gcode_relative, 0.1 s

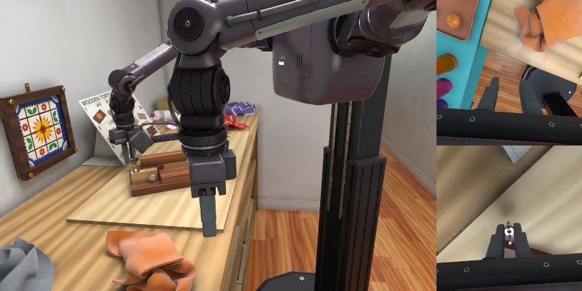R 572 -367 881, 1 0 -100, -92 -39 -1, 13. L 495 332 1010, 0 0 -100, -23 -97 0, 31. Base. Camera 614 736 1279, -31 -89 -32, -94 34 -4

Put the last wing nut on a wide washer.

T1 G91 G1 X-0.3 Y7.6 Z18.3 A0.0 B0.0 C6.9 S0.4
